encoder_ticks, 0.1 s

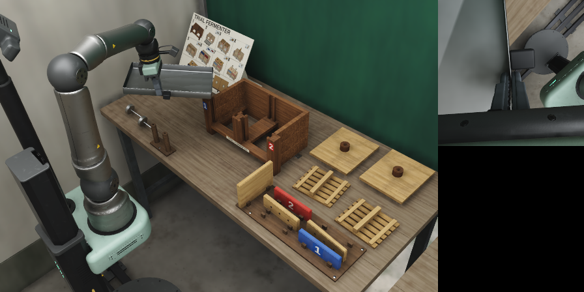R joints -28 -2 -3 108 -5 76 68, 389 136 340, 0 -10 -100, -67 -74 7, 3. Torso joints 503. Base. Camera -274 -1039 1234, 45 60 -66, 74 -66 -9
1734,2029,2011,3276,1988,2913,2820,3,503,0,0,2048

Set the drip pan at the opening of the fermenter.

1751,2019,2003,3322,1973,2876,2906,0,504,0,0,2048
